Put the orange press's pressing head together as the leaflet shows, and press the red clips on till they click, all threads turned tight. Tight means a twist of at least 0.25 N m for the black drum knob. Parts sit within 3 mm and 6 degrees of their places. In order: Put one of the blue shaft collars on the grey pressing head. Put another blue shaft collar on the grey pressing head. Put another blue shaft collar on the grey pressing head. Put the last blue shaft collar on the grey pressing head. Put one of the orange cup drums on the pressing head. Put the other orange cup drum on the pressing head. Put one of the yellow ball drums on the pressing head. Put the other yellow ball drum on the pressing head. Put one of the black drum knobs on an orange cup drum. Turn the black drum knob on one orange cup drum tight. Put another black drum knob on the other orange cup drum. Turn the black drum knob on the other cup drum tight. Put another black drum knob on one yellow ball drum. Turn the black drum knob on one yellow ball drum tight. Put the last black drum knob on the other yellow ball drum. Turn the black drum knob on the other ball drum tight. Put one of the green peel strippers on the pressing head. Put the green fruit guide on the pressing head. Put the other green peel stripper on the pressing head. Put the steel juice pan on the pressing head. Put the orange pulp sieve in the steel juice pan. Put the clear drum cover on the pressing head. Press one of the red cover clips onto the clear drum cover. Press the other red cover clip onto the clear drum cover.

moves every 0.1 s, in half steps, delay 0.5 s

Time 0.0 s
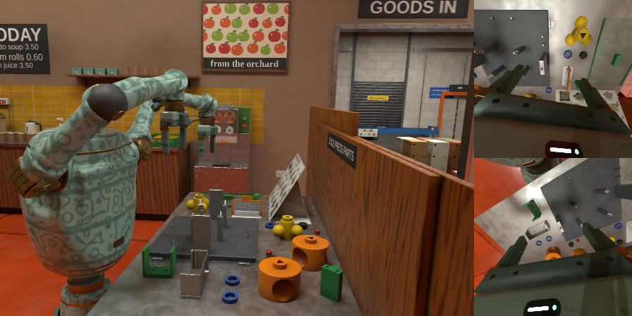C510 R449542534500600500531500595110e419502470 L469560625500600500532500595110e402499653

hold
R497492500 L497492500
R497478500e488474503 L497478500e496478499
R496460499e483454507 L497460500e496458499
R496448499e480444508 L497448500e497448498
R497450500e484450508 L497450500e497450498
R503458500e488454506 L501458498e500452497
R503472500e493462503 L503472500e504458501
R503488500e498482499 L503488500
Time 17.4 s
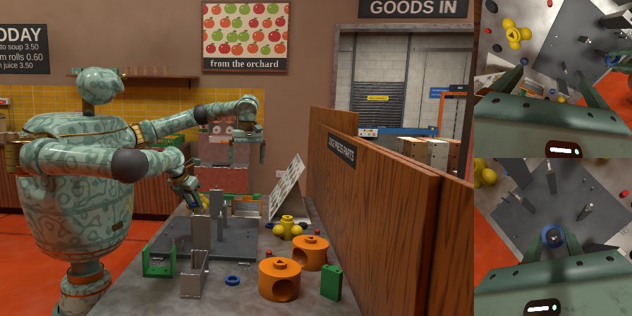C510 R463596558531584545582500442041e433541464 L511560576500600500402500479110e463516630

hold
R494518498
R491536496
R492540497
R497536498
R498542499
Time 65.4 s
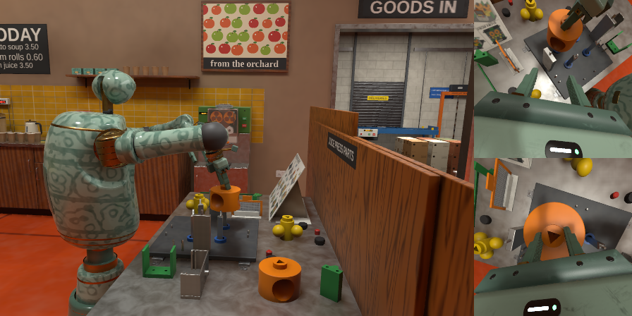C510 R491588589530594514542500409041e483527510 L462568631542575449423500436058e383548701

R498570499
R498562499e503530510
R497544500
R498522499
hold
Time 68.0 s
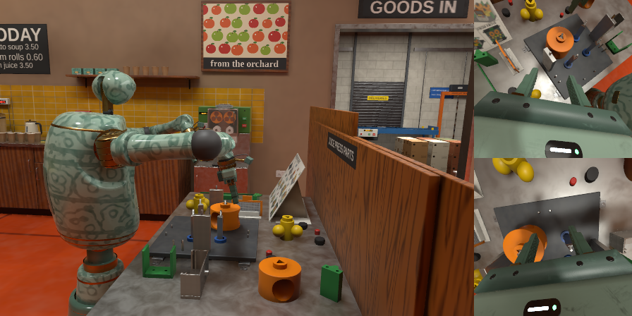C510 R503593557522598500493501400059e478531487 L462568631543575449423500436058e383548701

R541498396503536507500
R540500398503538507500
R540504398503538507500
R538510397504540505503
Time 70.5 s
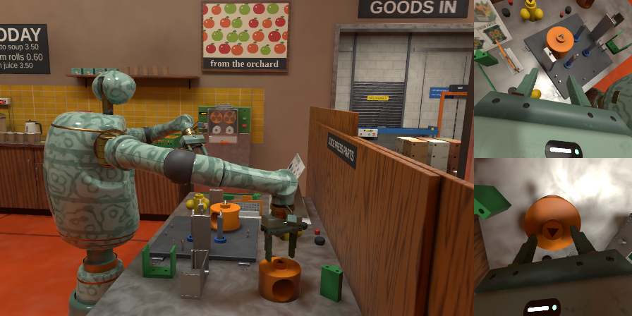C510 R535615485499600500406499465065e467544468 L462568631543575449423500436058e383548701

R498502499500500500460
R498502499500500500460
R500502500500500500460
hold
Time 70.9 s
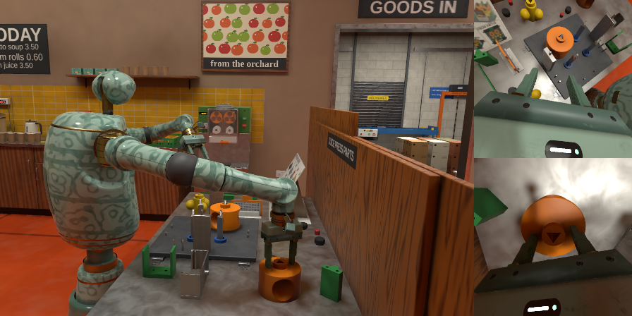C510 R535618486500600500406500466065e467544469 L462568631543575449423500436058e383548701

hold
R499474502497496500500
R496442505497492500500e493468493
R494410515500482500500e491460489
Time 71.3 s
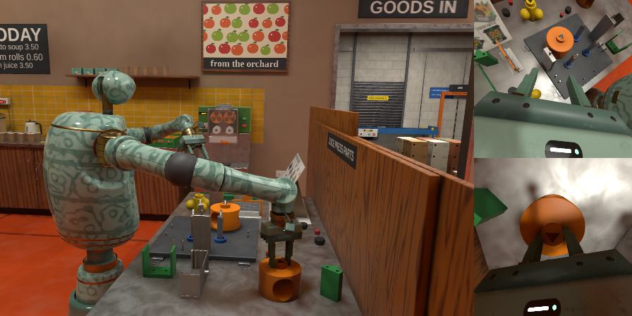C510 R534618486500600501406500466041e467544468 L462568631543575449423500436058e383548701

R486390522503470500500
R482384524500464500500
R483384527500462500500
R477390535502460501500
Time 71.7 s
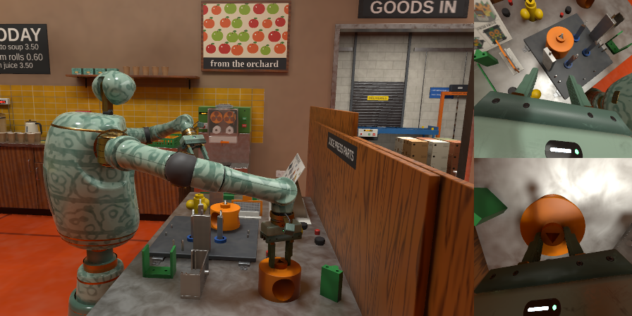C510 R534615486500600500407500464041e466542468 L462568631542575449423500436058e383548701

R473394544503458500500
R463408557501456498500
R453424572500454500500
R446444584502454501500
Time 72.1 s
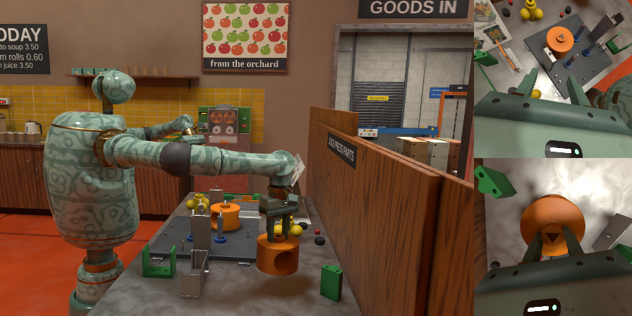C510 R531594490500600499416500445041e464534465 L462568631542575449423500436058e383548701

R441462591502456501500
R436480595502458501500
R435490596502460501500
R434494598502462501500e518486526
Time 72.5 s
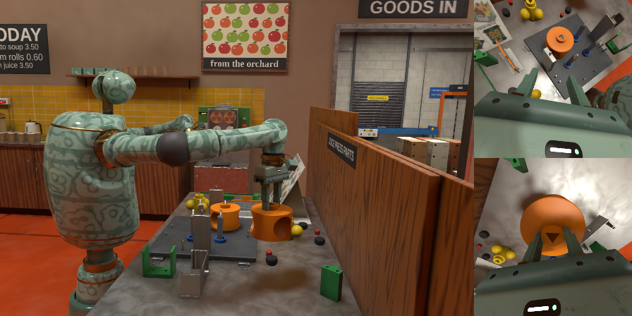C510 R525574500500600500437500422041e463528464 L462568631542575449423500436058e383548701

R434496598500462500500e519480528
R434502598500462500500
R435510596502460501500
R438522593502460501500
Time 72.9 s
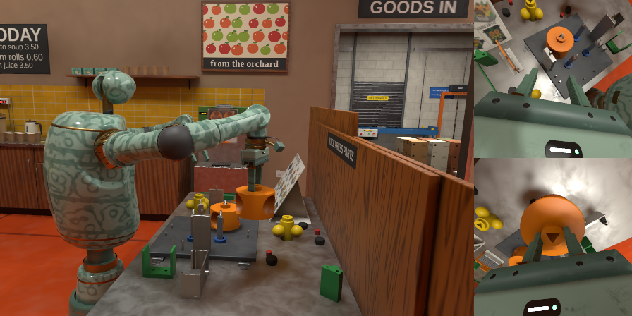C510 R512568518500600500464500407041e464526467 L462568631542575449423500436058e383548701

R442532584500462500500
R453534565500470500500
R467526545502478501500
R484512523
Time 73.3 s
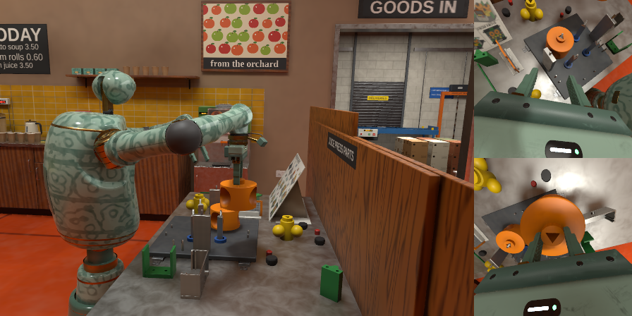C510 R499569538500600499490500400041e469523474 L462568631542575449423500436058e383548701

R493502507
R497498500
hold
hold
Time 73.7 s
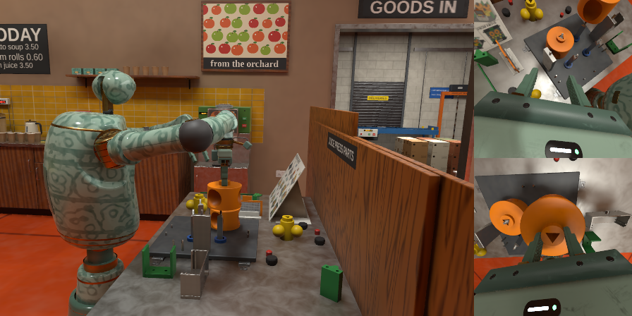C510 R488576553500600499514499401041e475524483 L462568631542575449423500436058e383548701

hold
hold
R497516500501500498500
R496536502
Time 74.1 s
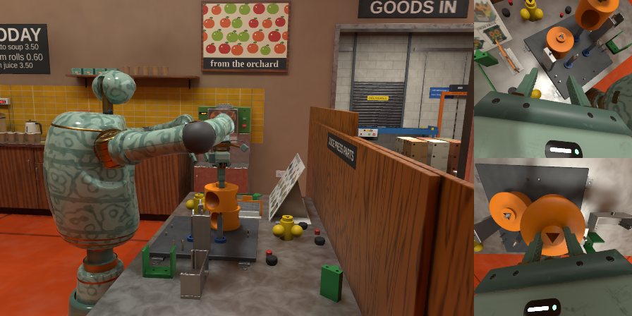C510 R487577555499600500517500402041e475525484 L462568631543575449423500436058e383548701

R497544500
R497538500
R498526499
R498516499
hold
R497500500
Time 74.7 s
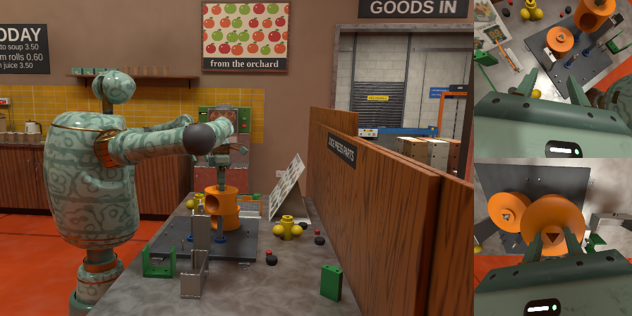C510 R486583555500600501517500402041e476528484 L462568631543575449423500436058e383548701

hold
hold
R500520500
R500546500
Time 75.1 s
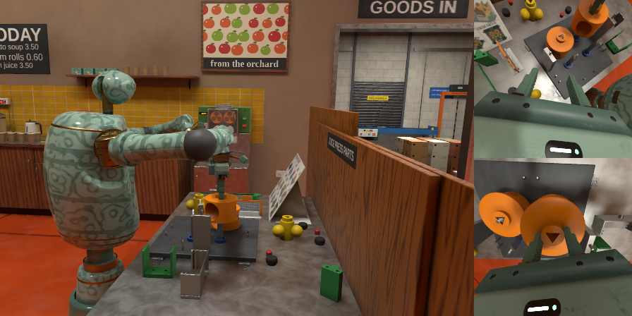C510 R486589555500600500517500401041e476530484 L462568631543575449423500436058e383548701

R498566499
R498570499
R498562499500498500500
R498546499
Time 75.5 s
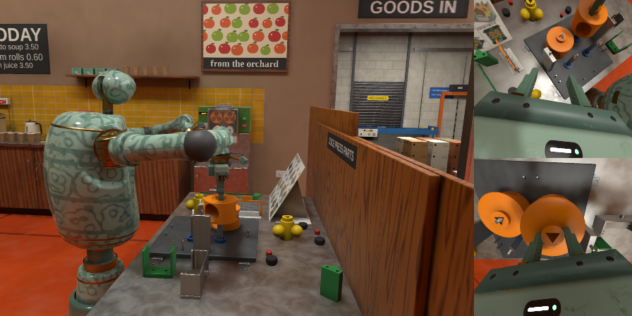C510 R486589555500600501517501401041e476531484 L462568631543575449423500436058e383548701

R498522499
hold
R498500499
hold
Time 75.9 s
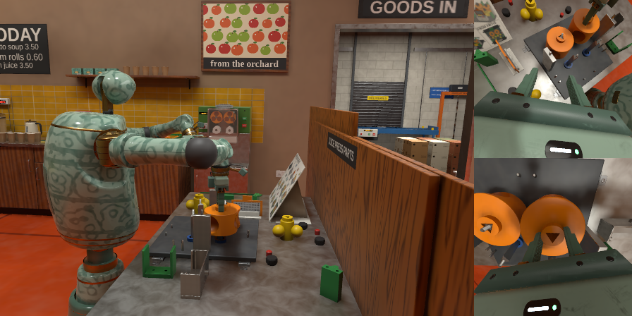C510 R486603555500600501517501401041e477538484 L462568631542575449423500436058e383548701

hold
R498502499500500500513
hold
hold
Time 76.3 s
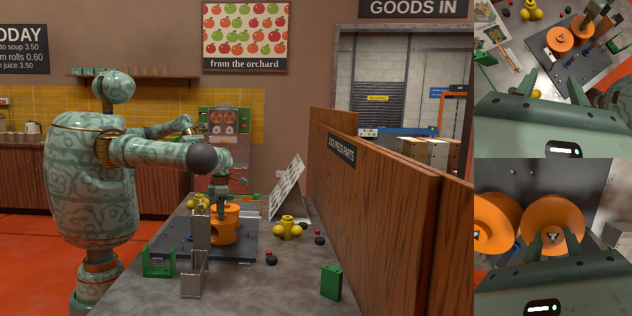C510 R486608555500600501518501402041e477540484 L462568631543575449423500436058e383548701

hold
R504488498 L499512509505496504500
R508464496e498474496 L496534522513492512500
R526440484 L490558537523490519504
R551432468 L488576551532486528500
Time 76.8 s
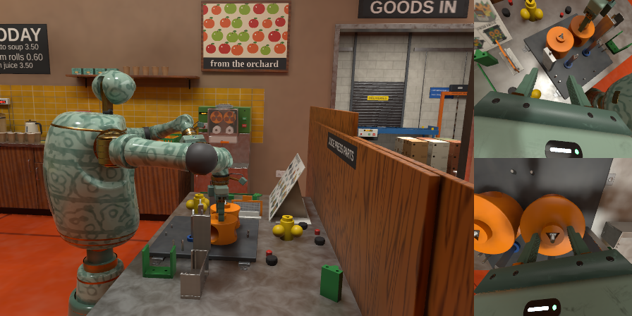C510 R486608555500600501518501402054e477540484 L462568631543575449423500436058e383548701

R571438453 L485588558534482535500
R584450445 L484592563536482539500
R588460443497502500500 L483592561536482539504
R590462444 L483588561535482537500
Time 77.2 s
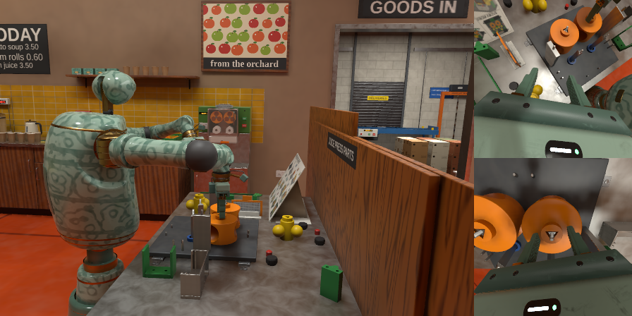C510 R489601554500600501518501402054e476536483 L461575636539582458426500433061e383547701

R588462443 L484574553528484533500
R587462445 L487552538521490525500
R575466451 L492530521514494515500
R557476462 L496512509
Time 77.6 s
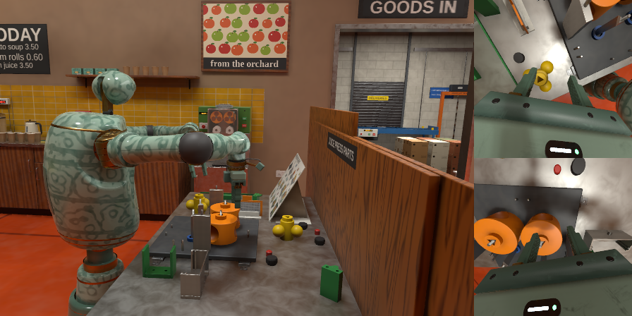C510 R506590543500600501517501402054e473531479 L458594648519597483435499424066e389545699

R534486477
R514492491 L498498499500500500500
hold
R500500500
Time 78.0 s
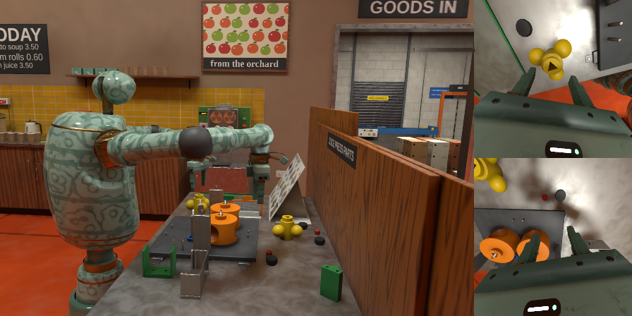C510 R524583532499600501517501401054e474528480 L456606657500600500442500418066e395545696

hold
hold
hold
L504526495
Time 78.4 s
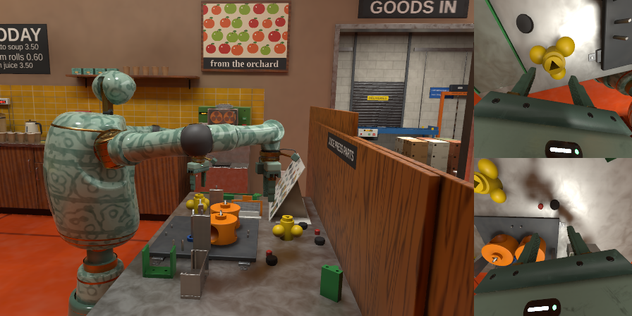C510 R528581529500600501517501401054e474527481 L456606657500600500443500418066e395545695

L507552493
L505558496
L501544498
L498524499
hold
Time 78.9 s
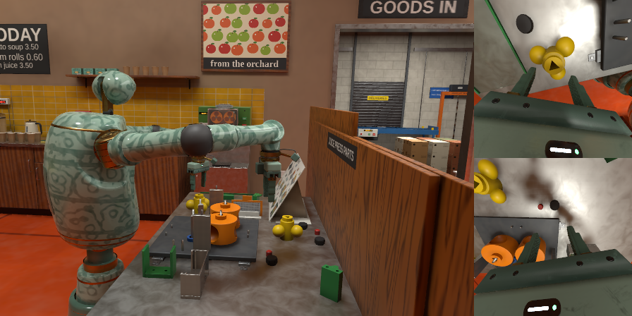C510 R528581529500600500517500401054e474527482 L456607657500600500443500418066e395546695

hold
L500498500500502500460
L500498500500502500460
L498500499500500500460
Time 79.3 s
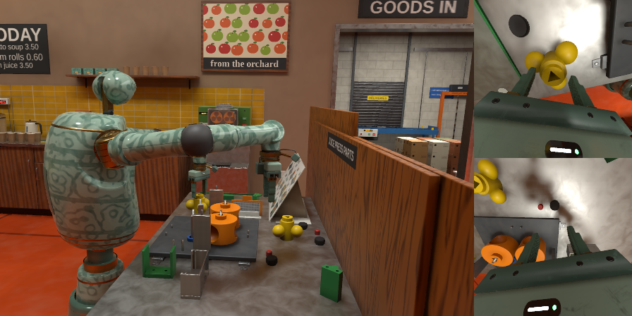C510 R528581529500600500517500401054e474527482 L457618656500600500443500418066e396551694

L498500499500500500490
L498500499500500500490
L500500500500500500490
hold
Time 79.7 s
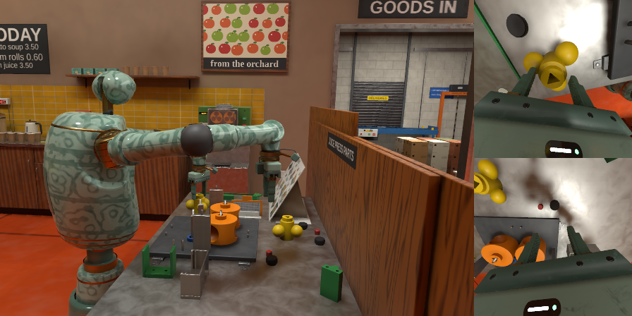C510 R528581529500600500517500401054e474527482 L457618656500600500442500418041e397551694

hold
hold
hold
L500474497
L501446496
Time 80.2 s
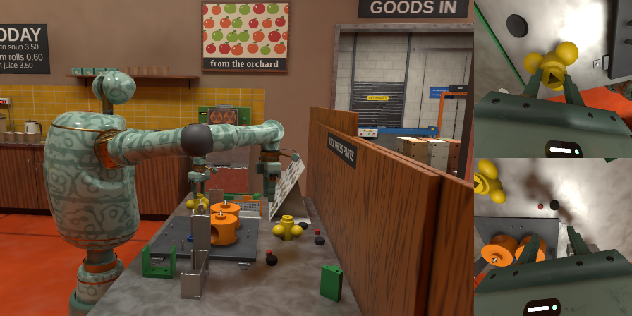C510 R528581529500600500517500401054e474527482 L457618656500600500442500418041e397551694

L501414488
L502396480
L503390475
L504392474500498500500
L503394468
L505398459
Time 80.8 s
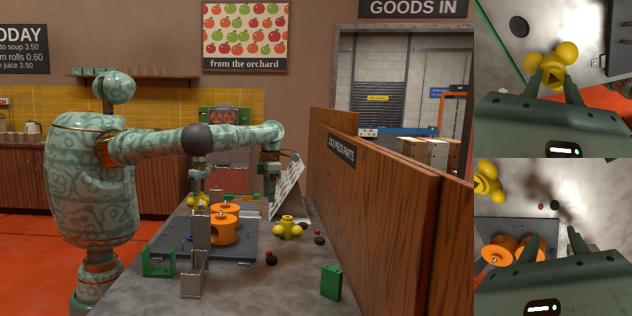C510 R529581529500600500517500401054e474527482 L457611655500600500442500418041e397546694

L505408442
L510422425
L511444409
L511462399498500499500
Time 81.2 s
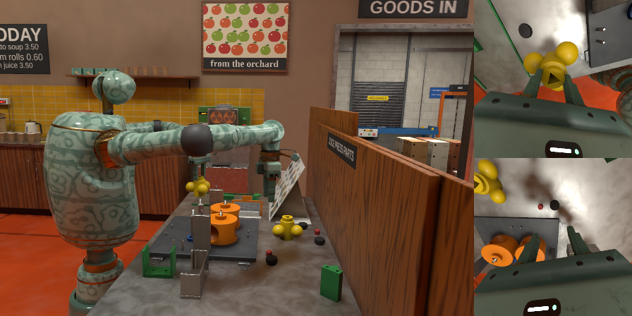C510 R528581529500600500517500401054e474527482 L458589650500600500443500418041e400534692

L510480394
L510492394
L510502394
L512510395
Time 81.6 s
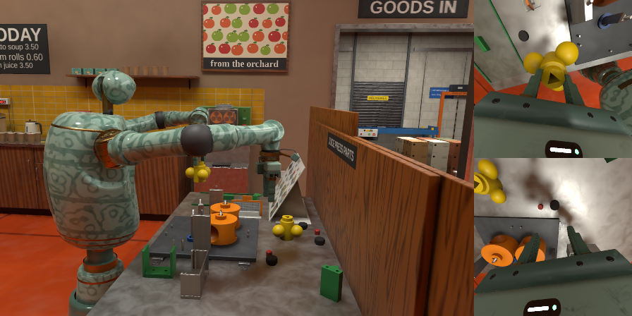C510 R528581529500600500517500401054e474527482 L459571637500600501443500418041e408524684

L511524399
L510534408
L506536430501500498500
L503530455
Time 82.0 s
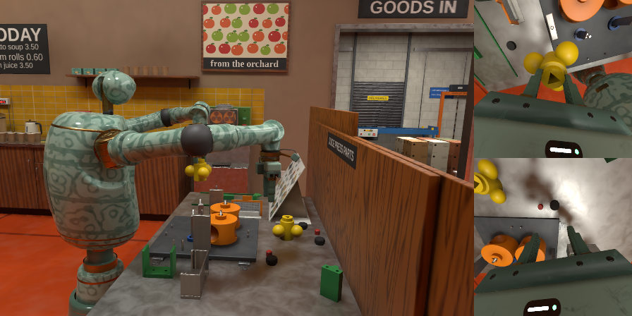C510 R528581529500600500517500401054e474527482 L461568615500600500443500418041e420523670

L502518480
hold
hold
hold
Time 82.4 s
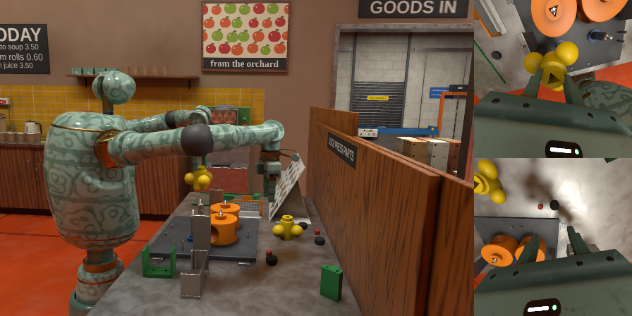C510 R528581529500600500517500401054e474527482 L464573595499600500443500418041e428526656

hold
hold
hold
L497518498499500502500e504520498
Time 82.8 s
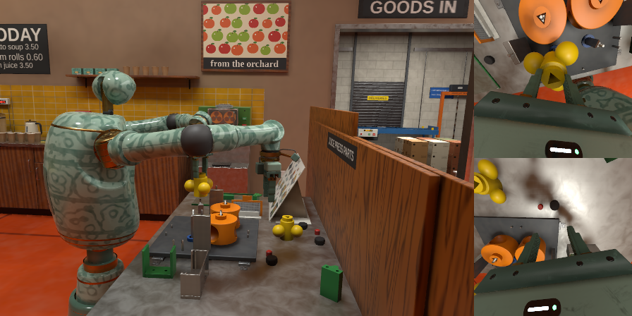C510 R528581529500600500517500401054e474527482 L464577591500600500443500418041e429528653

L496538495499502502500e504536501
L496544495499502502500
L498538499
L497526500
L497518500
hold
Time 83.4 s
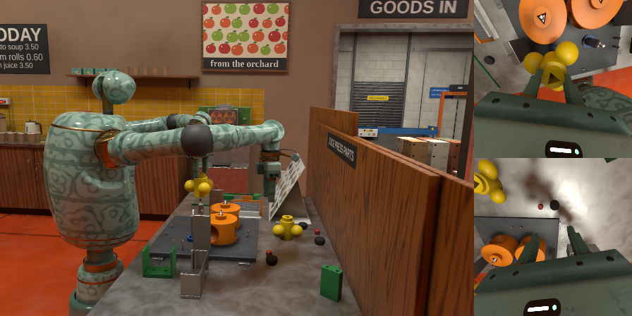C510 R528581529500600500517500401054e474527482 L464580590499600500443499418041e430531653

L500502500
hold
hold
L497522500
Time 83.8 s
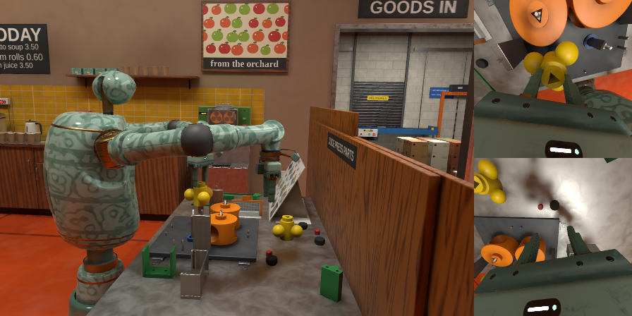C510 R528581529500600500517500401054e474527482 L464587590499600500442499419041e430536654

L497548500
L497566500
L499568502
L497562500
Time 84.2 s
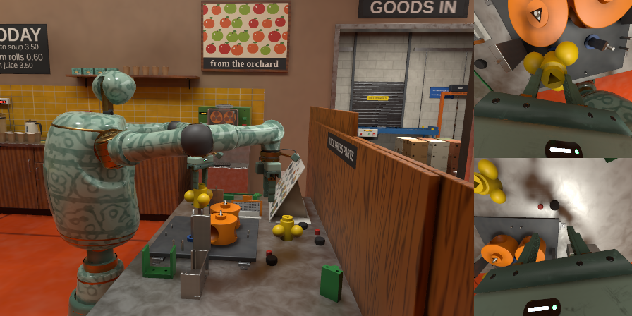C510 R528581529500600500517500401054e474527482 L464588590499600500442499418041e430536654

L497546500
L497524500
hold
hold
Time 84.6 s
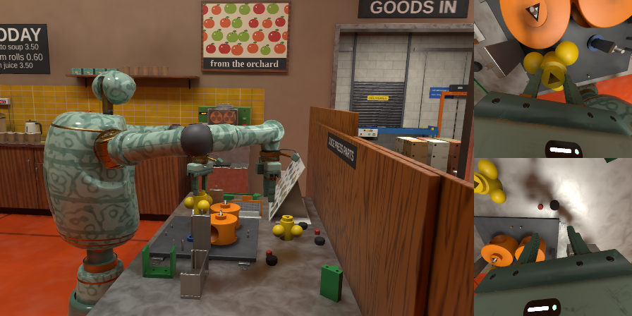C510 R529581529500600500517500401054e474527482 L464599590499600499442499418041e430544654

L499500502500500500513
hold
hold
hold
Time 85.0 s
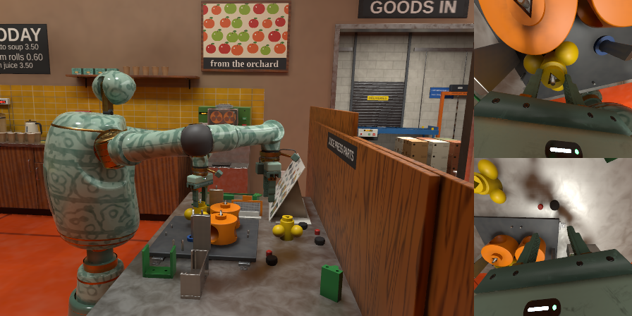C510 R529581529500600500517500401054e474527482 L464607590499600499442499418041e429548654

L498496499
L498474499500498500500
L499446502500492500503
L499418509500478500503
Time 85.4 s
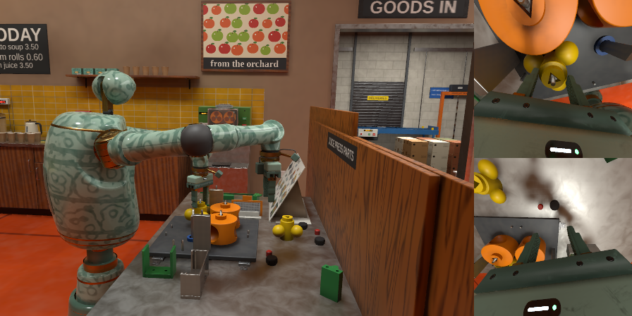C510 R528581529500600500517500401054e474527482 L464607590499600499442499418054e429548654

L496410522500464500500
L492434556500458500500e482474546
L488470588500460500500
L487492607500460500500
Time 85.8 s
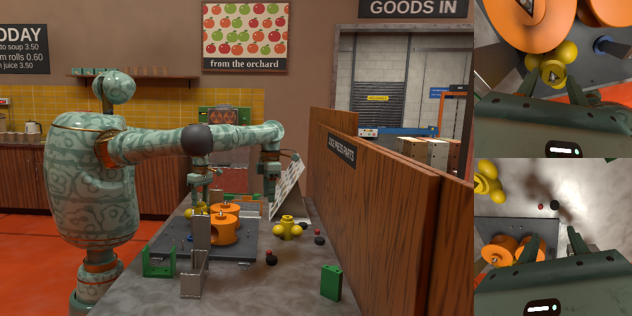C510 R528581529500600500517500401054e474527482 L464602590499600499444499417057e430545654

L486498611502460501503
L486500608502462501500
L486500608502462501500
L485500610502462501500
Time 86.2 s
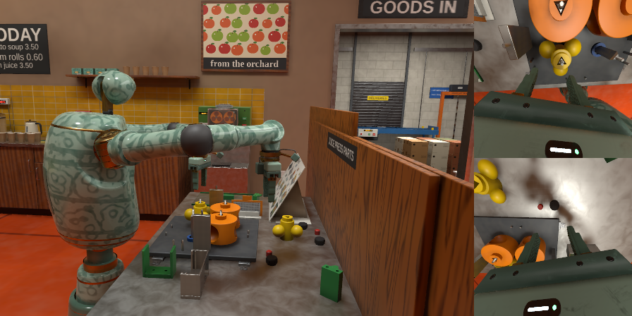C510 R528581529500600501517501401054e474527482 L463589601500600499469499405057e426539664

L486500611502462501503
L487500609500462500500e440508553
L486498608501462498500e439508547
L486500608503462500500
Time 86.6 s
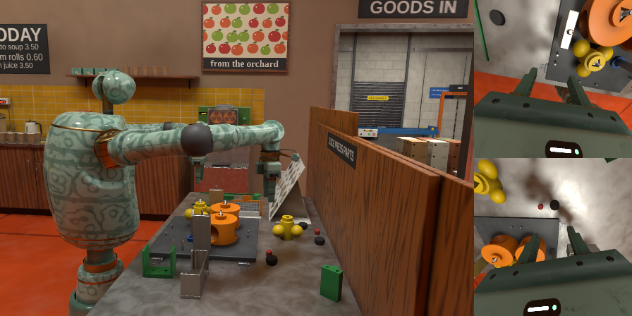C510 R528581529500600501517501401054e474527482 L460589624500600499497499400060e414539680

L486502608502462501500
L487510607502462501500
L485520605502460501503
L486532601503460500500
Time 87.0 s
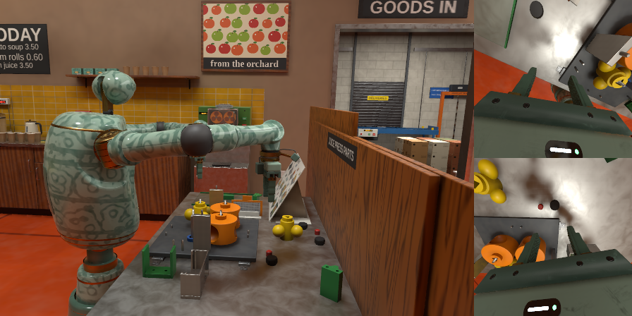C510 R528581529500600501517500401054e474527481 L458589647500600499525499403063e400540692

L488538592501464498500
L488536571501472498500
L493528547503480500500
L498514523502490501500
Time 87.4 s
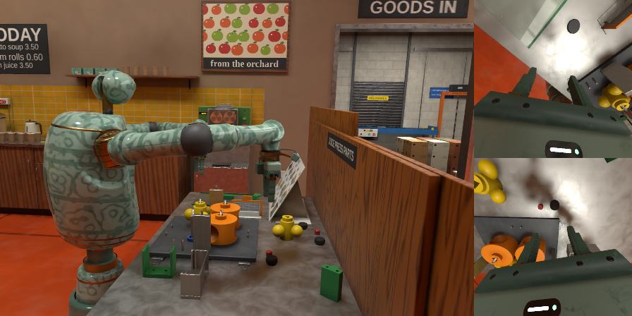C510 R528581529500600501517500401054e474527482 L455591670499600499551500414067e389541699

L500504507
hold
hold
hold
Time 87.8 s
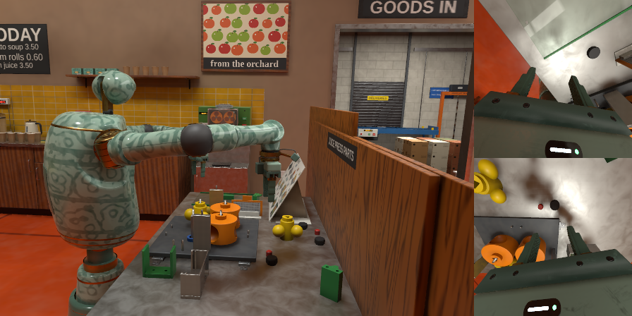C510 R528581529500600500517500401054e474527482 L453598686500600500569500427066e382545701

hold
hold
L498498499
hold
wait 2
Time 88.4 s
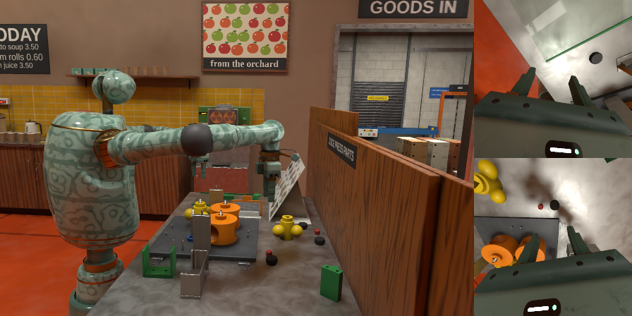C510 R528581529500600500517500401054e474527482 L453599686500600500569500428066e382545701

B500500498
B501502492
B502504482
B503506472
B504507463
B506509454
B507511445
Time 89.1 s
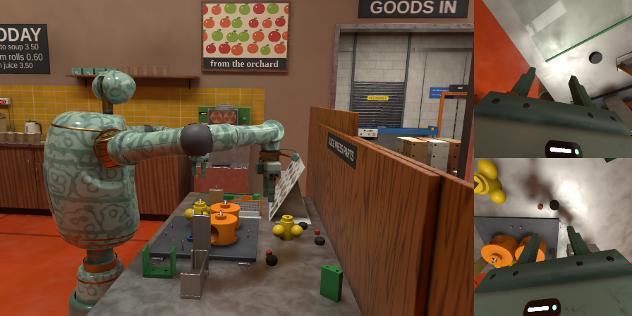C510 R528581528500600500516500401054e474527481 L454599686500600500569500427066e383545701

B507513438
L498500499 B508514432
B509515427
B509515423
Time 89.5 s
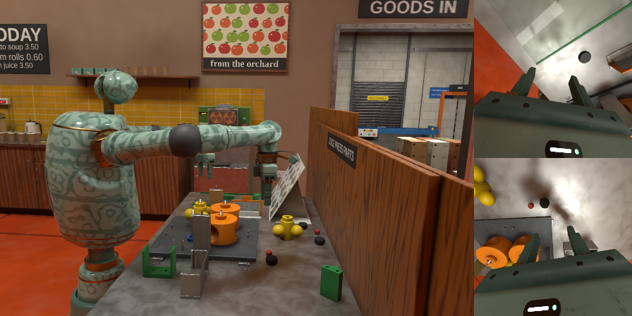C510 R524581515500600500506500400054e465527474 L466599680500600500561500421066e398545702

B510515419
B510516417
B510517416
B510517416
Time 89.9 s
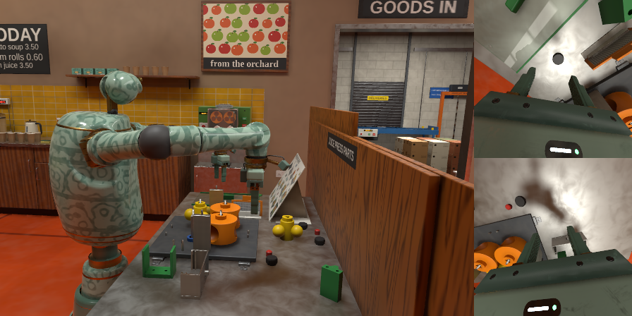C510 R511581493500600500486500401054e446527464 L487599665500600500544500410066e424545701

B510516418
B510516421
B509515424
B509514429
